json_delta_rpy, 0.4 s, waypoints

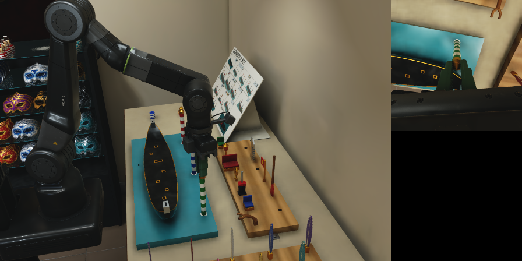R 491 -156 184, 0 0 -100, 26 -97 0, 12. Base. Camera 353 -1007 805, 13 86 -50, 98 -18 -5

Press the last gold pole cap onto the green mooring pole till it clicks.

{"arm": {"position": {"x": -0.9, "y": 0.5, "z": -8.2}, "grip": 0.00}}
